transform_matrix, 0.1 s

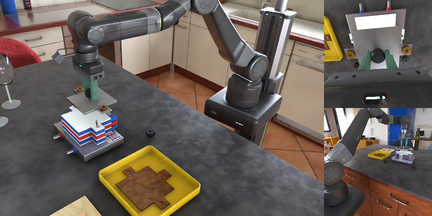R 689 -260 166, 0 0 -100, -12 -99 0, 34. Base. Camera 1164 431 628, -66 -54 -53, -65 76 4
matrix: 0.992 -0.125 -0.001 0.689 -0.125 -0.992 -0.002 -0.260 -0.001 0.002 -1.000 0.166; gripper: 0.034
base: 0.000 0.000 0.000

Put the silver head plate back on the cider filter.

matrix: 0.992 -0.125 0.005 0.715 -0.125 -0.992 -0.004 -0.263 0.006 0.003 -1.000 0.162; gripper: 0.000
